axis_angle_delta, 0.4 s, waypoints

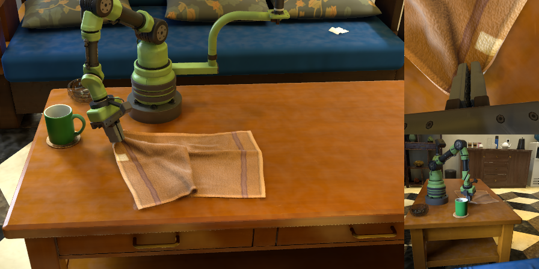R 239 -107 55, 20 30 -94, 83 -55 0, 4. Camera 1489 35 866, -84 7 -54, 7 100 1

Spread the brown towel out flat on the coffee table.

position: -6.1 -1.5 -1.0; rotation: -0.58 0.28 0.77 14.5; gripper: 0.3
